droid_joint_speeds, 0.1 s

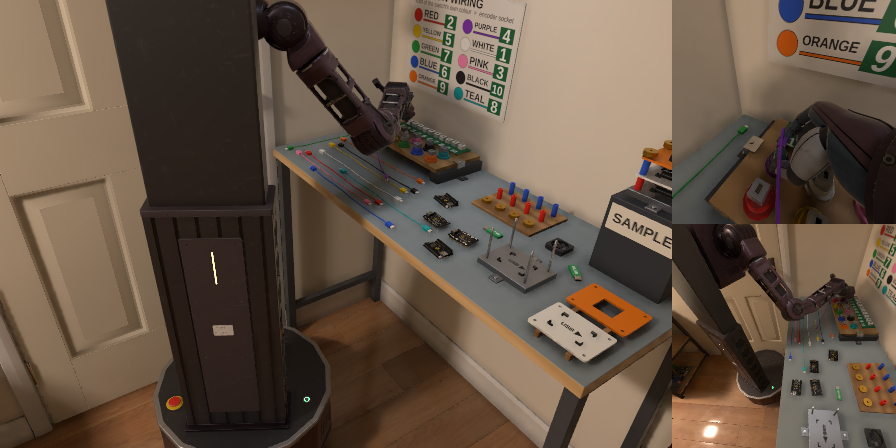R joints -5 37 21 91 35 -45 49, 475 -467 880, 51 30 -81, 59 -80 8, 3, tips 15 28 90, 15 49 92, 5 38 53, -8 36 47, -18 35 42. Torso joints 727. Base. Camera -1053 -221 1446, 85 -4 -53, -4 -100 1

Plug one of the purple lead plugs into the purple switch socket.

[0.02, 0.00, -0.02, 0.01, -0.08, -0.05, 0.01, 1.00, 0.006, 0.010, -0.011, 0.001, -0.021, -0.010, 0.000, 0.000, 0.000, 0.000, 0.000, 0.000, 0.000, 0.000, 0.000, -0.001, 0.000, 0.000, 0.00]
